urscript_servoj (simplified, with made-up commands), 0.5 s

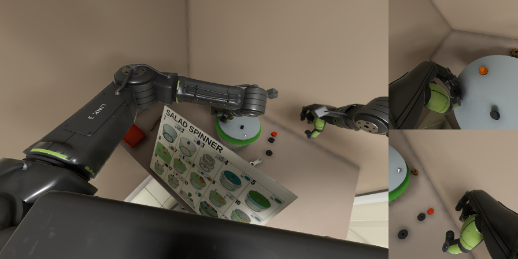R joints 83 81 -91 120 58 -56 48, 455 -349 165, 0 0 -100, 100 0 0, 30, tips 16 16 107, 16 77 108, 6 44 75, -10 40 66, -21 40 59. L joints 83 -1 -95 88 52 -105 122, 472 -55 142, 1 0 -100, -82 -57 -1, 18, tips 16 -31 124, 24 -63 125, 6 -64 125, -10 -40 63, -21 -39 57. Torso joints 447. Base. Head 9 56. Camera 93 6 604, 55 9 -83, 15 -99 0
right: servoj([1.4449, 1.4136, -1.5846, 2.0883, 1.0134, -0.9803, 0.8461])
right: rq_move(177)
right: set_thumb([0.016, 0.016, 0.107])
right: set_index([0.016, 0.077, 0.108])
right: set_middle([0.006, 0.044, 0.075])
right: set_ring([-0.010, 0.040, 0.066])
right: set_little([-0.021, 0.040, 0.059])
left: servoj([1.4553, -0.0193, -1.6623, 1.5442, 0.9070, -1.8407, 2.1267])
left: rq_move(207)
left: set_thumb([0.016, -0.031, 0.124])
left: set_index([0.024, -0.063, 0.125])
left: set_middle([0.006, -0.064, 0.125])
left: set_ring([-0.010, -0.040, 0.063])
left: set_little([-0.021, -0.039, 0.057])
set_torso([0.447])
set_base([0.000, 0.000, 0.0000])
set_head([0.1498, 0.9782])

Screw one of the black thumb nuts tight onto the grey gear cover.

right: servoj([1.4392, 1.4132, -1.5887, 2.0857, 1.0068, -0.9720, 0.8488])
right: set_thumb([0.016, 0.017, 0.107])
right: set_index([0.016, 0.078, 0.108])
right: set_middle([0.006, 0.044, 0.074])
left: servoj([1.5102, 0.2850, -1.7302, 1.8087, 0.8326, -1.1905, 1.3201])
left: rq_move(246)
left: set_thumb([0.017, -0.049, 0.118])
left: set_index([0.022, -0.053, 0.122])
left: set_middle([0.006, -0.055, 0.121])
left: set_ring([-0.010, -0.040, 0.059])
left: set_little([-0.021, -0.040, 0.053])
set_torso([0.449])
set_base([0.000, 0.000, -0.0001])
